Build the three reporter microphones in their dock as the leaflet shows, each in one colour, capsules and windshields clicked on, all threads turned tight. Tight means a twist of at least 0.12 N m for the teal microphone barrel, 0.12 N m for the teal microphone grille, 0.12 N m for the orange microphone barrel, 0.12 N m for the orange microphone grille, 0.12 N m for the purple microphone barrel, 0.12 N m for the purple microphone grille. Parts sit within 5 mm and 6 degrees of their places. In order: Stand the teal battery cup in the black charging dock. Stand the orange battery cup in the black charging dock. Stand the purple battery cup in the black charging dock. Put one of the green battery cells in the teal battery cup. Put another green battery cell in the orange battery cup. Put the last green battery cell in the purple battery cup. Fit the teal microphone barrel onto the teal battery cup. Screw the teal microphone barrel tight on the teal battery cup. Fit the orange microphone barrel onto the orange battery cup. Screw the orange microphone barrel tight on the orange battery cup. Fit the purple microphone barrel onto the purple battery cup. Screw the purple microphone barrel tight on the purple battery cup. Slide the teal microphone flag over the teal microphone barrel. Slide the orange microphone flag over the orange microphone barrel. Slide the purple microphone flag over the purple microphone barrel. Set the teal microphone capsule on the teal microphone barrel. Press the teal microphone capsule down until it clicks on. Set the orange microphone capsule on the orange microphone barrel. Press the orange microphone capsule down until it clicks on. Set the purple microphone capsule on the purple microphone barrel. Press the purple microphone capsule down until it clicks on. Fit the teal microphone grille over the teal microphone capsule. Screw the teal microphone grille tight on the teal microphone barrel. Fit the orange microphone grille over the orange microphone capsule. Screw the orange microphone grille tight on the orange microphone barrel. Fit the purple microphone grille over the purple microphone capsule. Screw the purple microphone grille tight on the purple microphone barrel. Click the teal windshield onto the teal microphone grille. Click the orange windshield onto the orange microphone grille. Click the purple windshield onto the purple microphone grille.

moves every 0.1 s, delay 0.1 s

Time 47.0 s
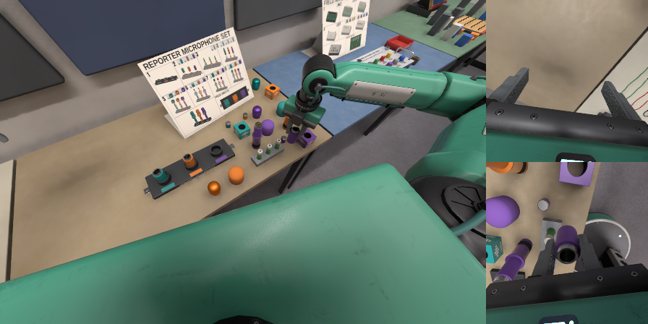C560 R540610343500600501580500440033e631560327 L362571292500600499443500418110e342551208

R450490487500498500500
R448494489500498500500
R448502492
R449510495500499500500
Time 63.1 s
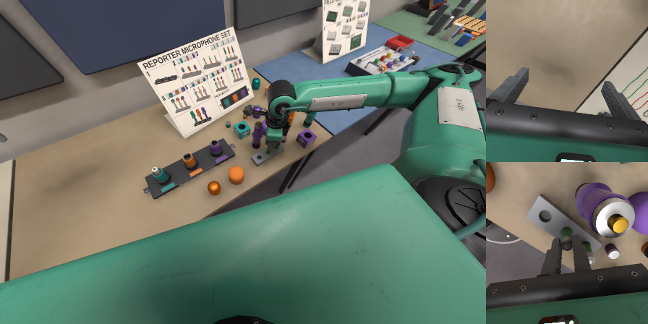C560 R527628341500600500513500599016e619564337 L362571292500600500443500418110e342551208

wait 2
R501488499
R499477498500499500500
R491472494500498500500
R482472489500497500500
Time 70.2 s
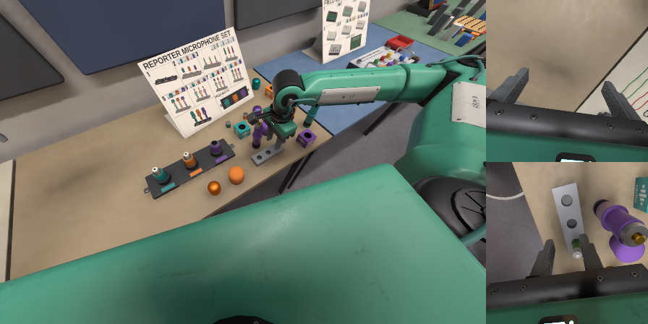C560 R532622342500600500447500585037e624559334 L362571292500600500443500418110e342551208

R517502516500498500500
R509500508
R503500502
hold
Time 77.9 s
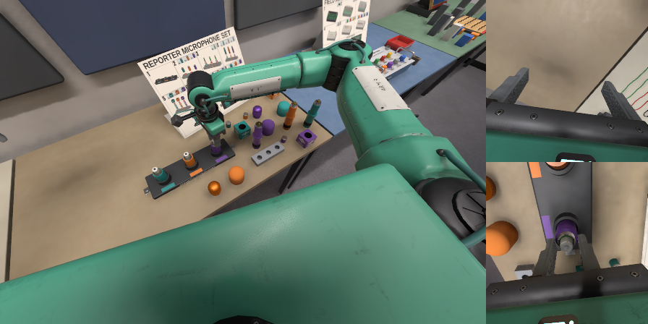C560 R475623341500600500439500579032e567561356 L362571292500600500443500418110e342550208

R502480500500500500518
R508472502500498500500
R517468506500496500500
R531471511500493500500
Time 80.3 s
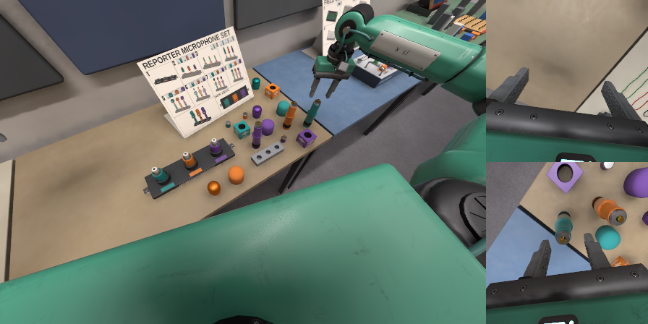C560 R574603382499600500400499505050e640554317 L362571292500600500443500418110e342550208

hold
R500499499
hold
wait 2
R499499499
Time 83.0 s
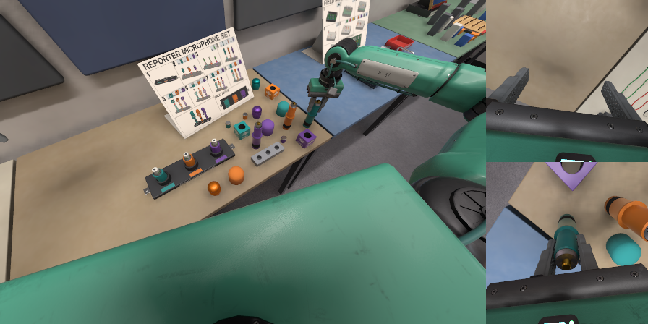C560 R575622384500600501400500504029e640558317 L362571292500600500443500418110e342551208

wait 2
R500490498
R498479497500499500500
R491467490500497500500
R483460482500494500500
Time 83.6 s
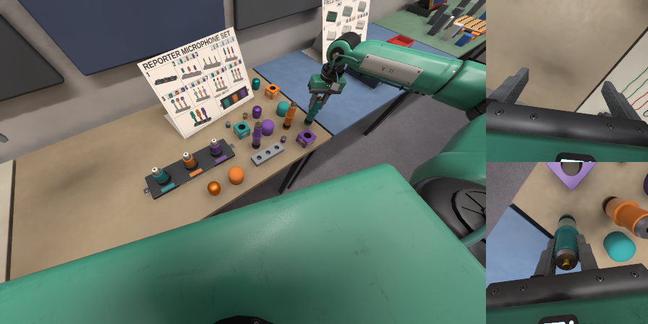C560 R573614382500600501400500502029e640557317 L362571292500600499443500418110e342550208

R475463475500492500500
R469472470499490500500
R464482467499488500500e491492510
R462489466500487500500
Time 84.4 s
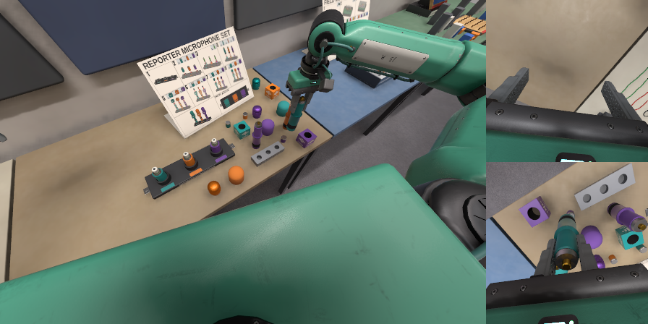C560 R543598355500600500405500467029e631552327 L362571292500600500443500418110e342550208

R457492469500486500500e469493528
R457492471500486500500e465492529
R456493472500487500500e462492529
R455495473499487500500
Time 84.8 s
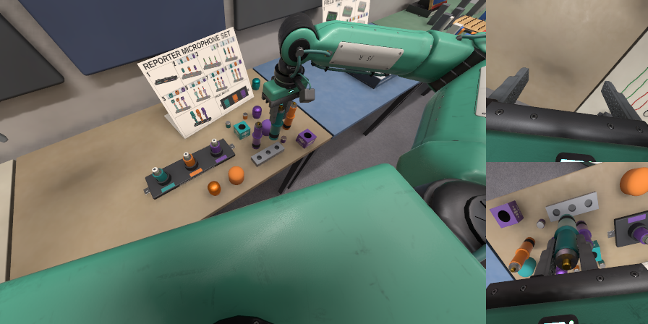C560 R524596342500600501414501449029e616548340 L362571292500600499443500418110e342550208

R455496474499486500500
R454496476500486501500
R454496476500487501500
R454497477500487500500e444492519
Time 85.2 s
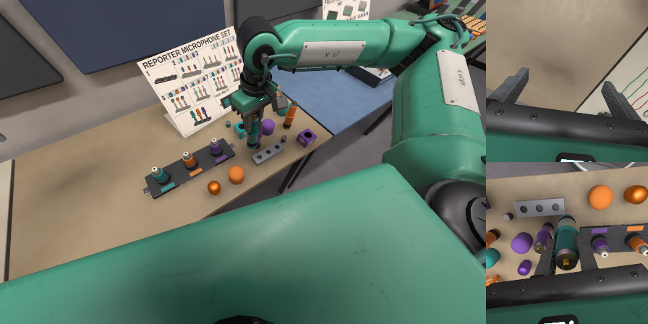C560 R501594330500600500429500430029e594546351 L362571292500600499443500418110e342550208

R453497479500486500500
R452497481500486501500
R452497482500487501500
R452497483500487501500
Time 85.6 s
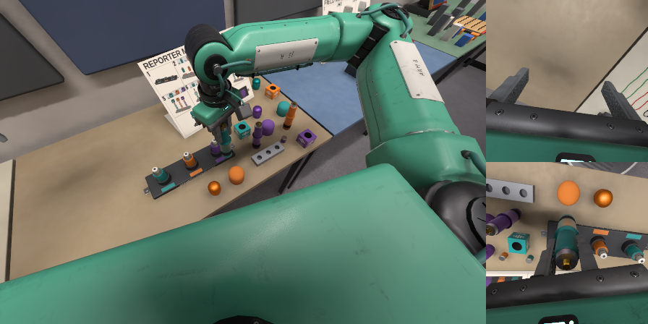C560 R479593321500600500445500417029e568545356 L362571292500600499443500418110e342550208

R451497484500486500500
R451497485501486500500e445495497
R451497487501487501500e449495494
R451497488500487501500e450497491
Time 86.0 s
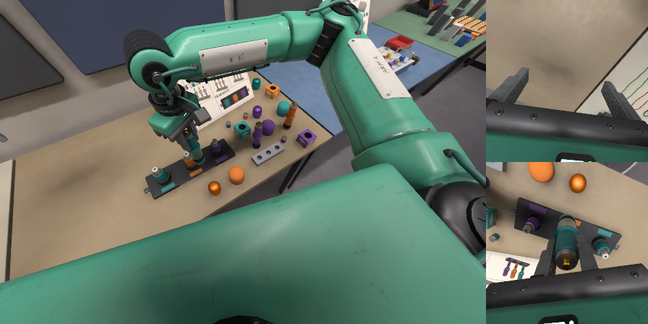C560 R460593316500600500461500408029e544543354 L362571292500600500443500418110e343550208

R451497490500487501500
R451497491501487501500
R454499493501488501500
R460500494500490501500
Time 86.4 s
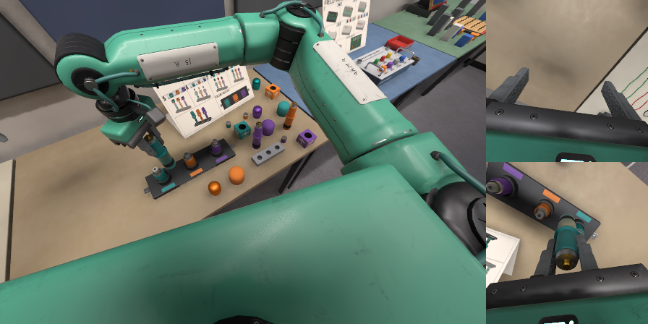C560 R438592311500600500479500402029e523543348 L363571292500600499443500418110e343550208

R472501497500493501500
R484500499500495501500
R494499500
hold
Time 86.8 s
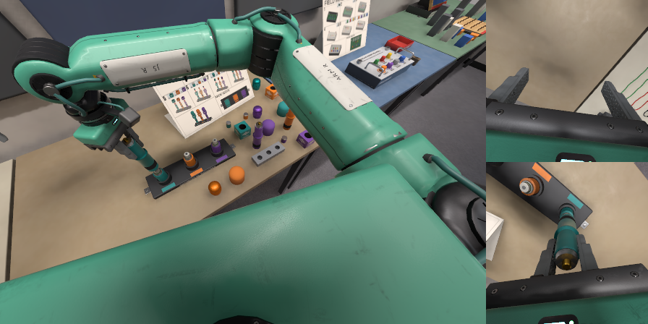C560 R429593310500600500487500401029e516543345 L363571292500600500443500418110e343550208

hold
hold
R501499499
hold
hold
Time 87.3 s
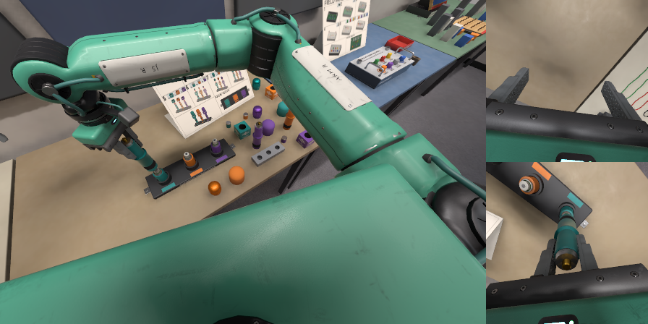C560 R429593310500600500487500401029e515543345 L363571292500600500443500418110e343550208

R503499500
hold
hold
hold
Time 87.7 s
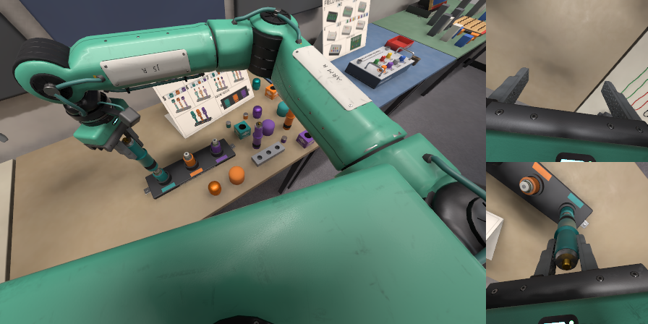C560 R429593310500600500487500401029e516544345 L363571292500600500443500418110e343550208

R500504500501500499500
R499509500
R499512500
R501512500
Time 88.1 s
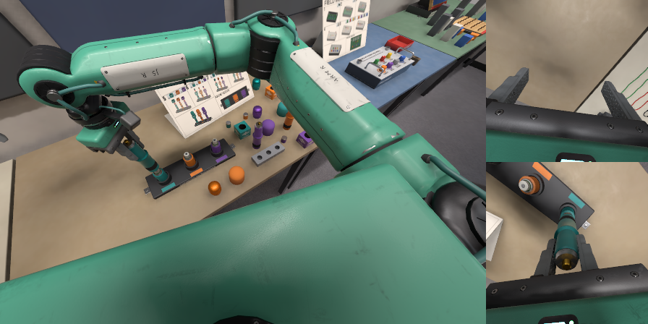C560 R429598311501600501487501401029e515545345 L363571292500600500443500418110e343550208

R502512499
R501512499
R501510499
R501507499
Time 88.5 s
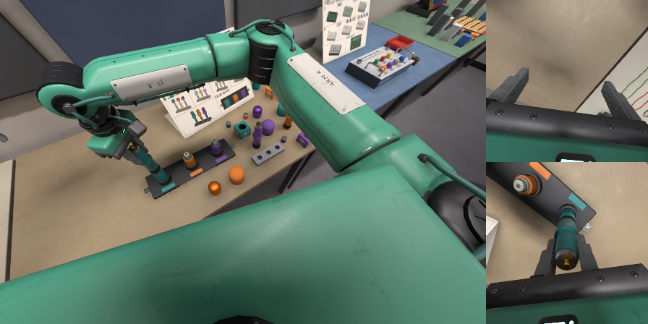C560 R428602310500600501487501401029e515548345 L363571292500600500443500418110e343550208

R502503500
R502503500
hold
hold
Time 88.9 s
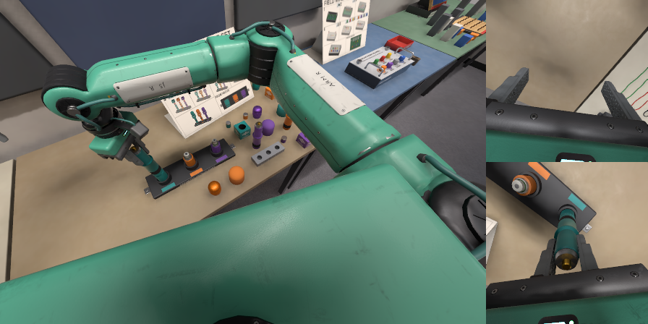C560 R428603311500600500487500401029e515548345 L362571292500600500443500418110e342550209

R501504500500508500500
R501505500500518500500
R501505500501532500500
R501506501501545500500
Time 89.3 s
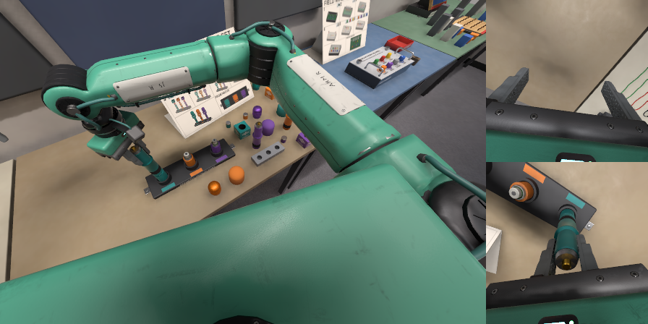C560 R428603311500600500461500408029e514548345 L362571292500600500443500418110e342550209

R501506501501551501500
R502506501501552501500
R502505502501552501500
R502505502501552501500
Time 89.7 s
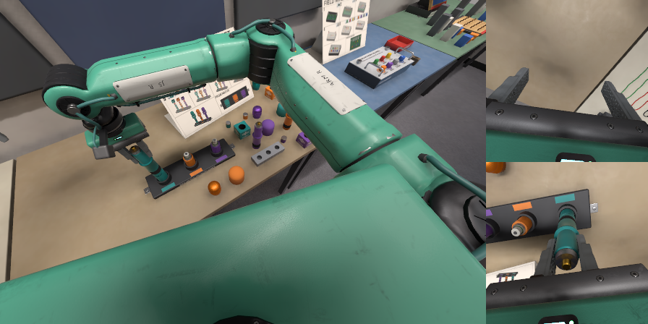C560 R429603311501600499405500470029e515547346 L362571292500600500443500418110e342550209

R502505501502552501500
R502505501502552501500
R502505502502552501500
R502505502502552500500
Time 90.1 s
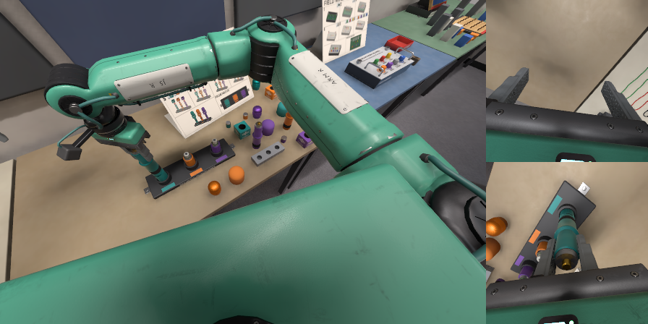C560 R429603311500600499407501537029e515546346 L362571292500600500443500418110e342550209

R503505501502553500500
R503505501502553500500
R503505501502552500500
R503505501503552500500
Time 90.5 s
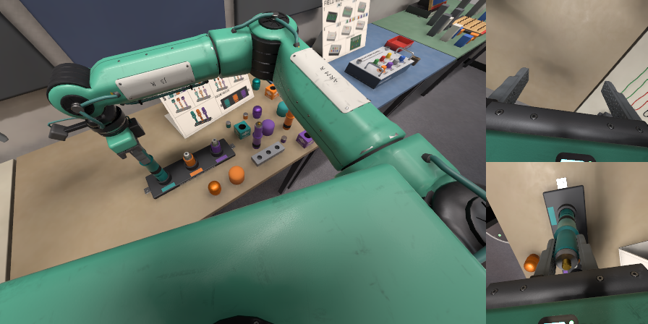C560 R429603311500600499460501592029e516545346 L362571292500600500443500418110e342550209

R503505500503552500500
R502505500502552500500
R502505501502552499500
R502505500502553499500
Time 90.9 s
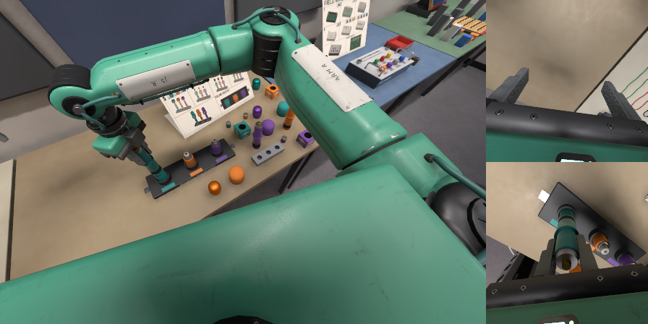C560 R430603311500600499536501593029e516543346 L362571292500600500443500418110e342550209

R502505500502553499500
R502505500502552499500
R502505500502552499500
R501505500502552499500
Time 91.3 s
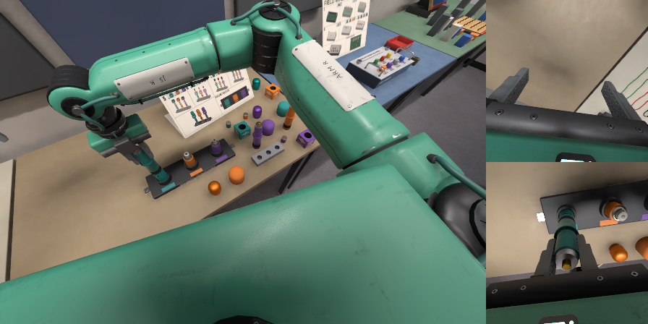C560 R429603310499600499591501541029e516540345 L362571292500600500443500418110e343550209

R501505500502552499500
R501505500502552499500
R501505501502552499500
R501505501502550500500
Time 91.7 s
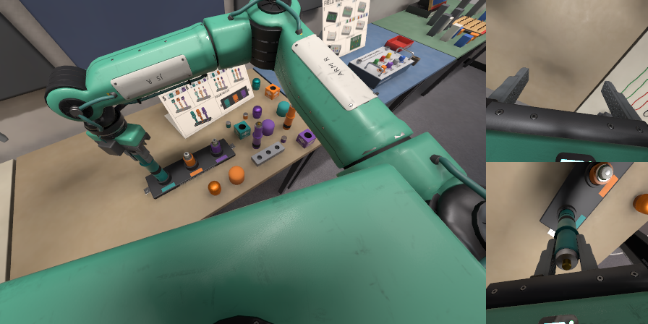C560 R429603310500600499590500456029e515537344 L362571292500600500443500418110e342550209

R501505501502539500500
R501505501501525499510
R502505501501512499500
hold
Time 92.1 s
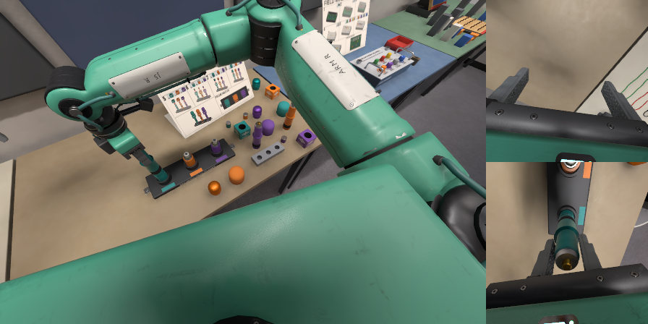C560 R429605310501600499572499431039e515536344 L362571292500600499443500418110e343550208

hold
R501497499501497500500
R501496499500479500500
R502495500500460500500
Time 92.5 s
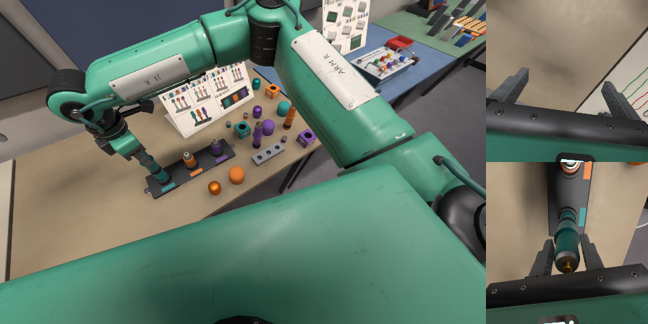C560 R429604310500600500585500448039e515536344 L363571292500600500443500418110e343550209

R502494501499451500500
R502494501499450499500
R502496501500450499500
R501498500500449500500
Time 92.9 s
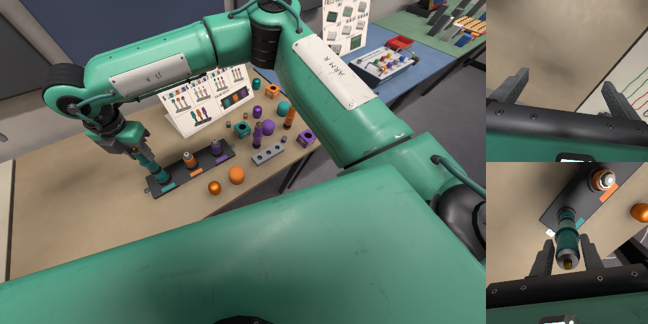C560 R429602311501600500598499521039e516538344 L363571292500600500443500418110e343550208

R501499499499449500500
R502500499499449499500
R502500499500450499500
R501499499500450500500
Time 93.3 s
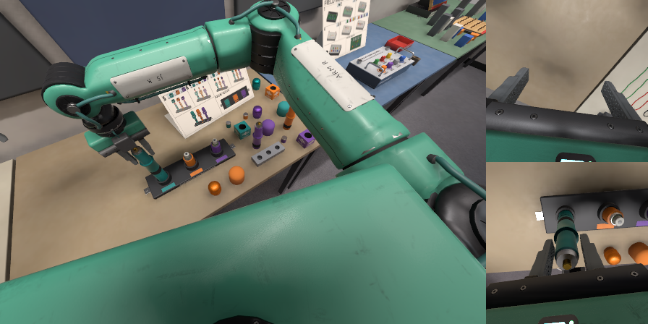C560 R429602311501600500563499578039e516541345 L363571292500600500443500418110e343550208

R501499499499449500500
R501499499499449500500
R501500500500450499500
R502500500500450499500
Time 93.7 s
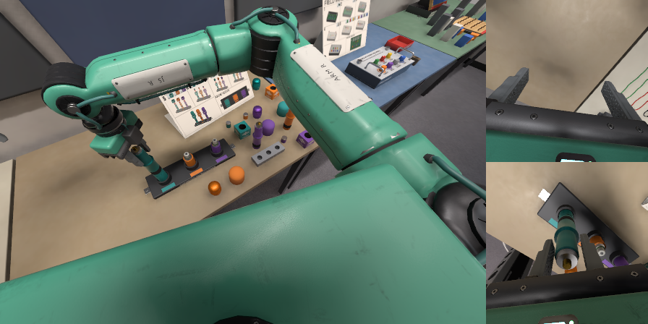C560 R429602311501600501482499598039e515544345 L363571292500600500443500418110e343550208

R501499499499449500500
R501499499499449500500
R502499499499449499500
R502499499499450499500
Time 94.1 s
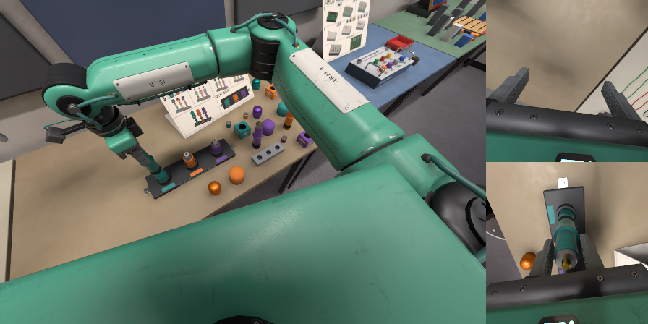C560 R429602311501600500418500557039e516546345 L363571292500600500443500418110e343550208

R501499499500450500500
R501500499500449500500
R501499500499449499500
R501499500499450499500
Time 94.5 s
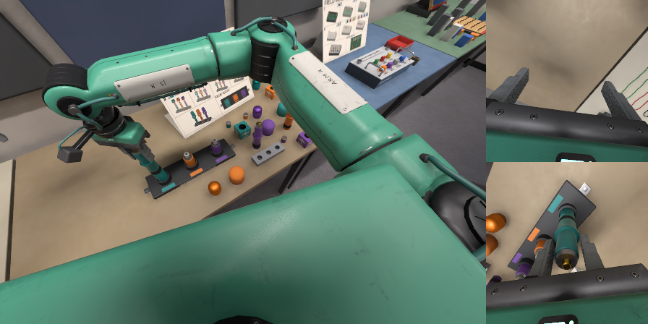C560 R429602311501600500401501484039e516547345 L363571292500600500443500418110e343550208

R501499499499450500500
R501499499500451500500
R502499499500463499500
R502499499500477499500
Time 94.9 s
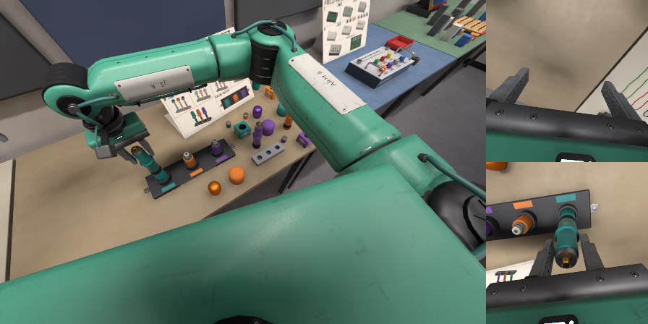C560 R429602311501600500426501432039e515548345 L363571292500600500443500418110e343550208

R501500499500489500500
hold
R502499499500499500500
hold
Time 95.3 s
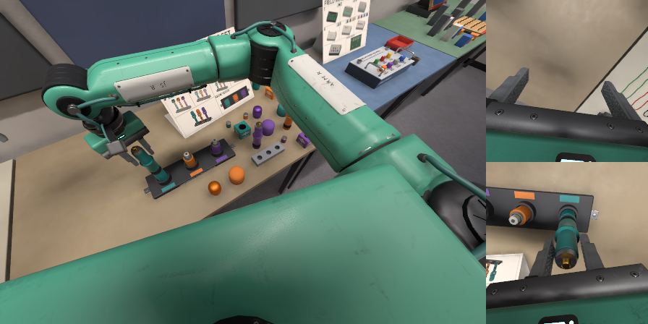C560 R429602311501600500434501425039e515548345 L363571292500600500443500418110e343550208

R501499500
R501499500500501500480
hold
hold
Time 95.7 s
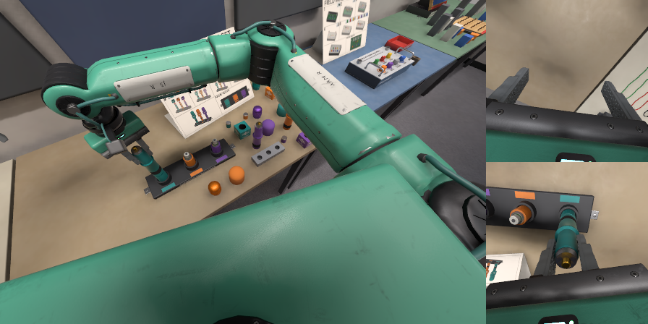C560 R429602311501600500434500425029e515548345 L363571292500600500443500418110e343550208

hold
R502500500500501500500
R502502499501507500500
R501505499501517500500
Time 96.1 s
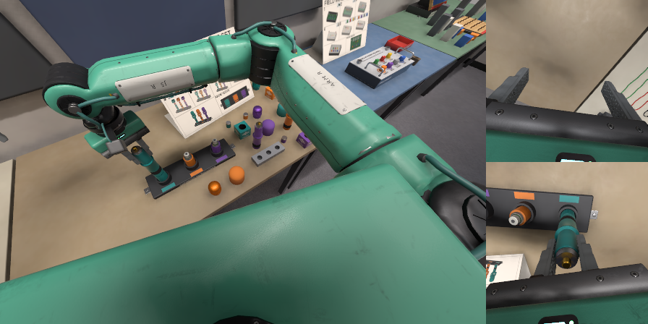C560 R429602311500600500428500431029e516549346 L363571292500600500443500418110e343550208

R501506500501533500500
R501506500501547500500
R501506500501553500500
R501506500501554500500
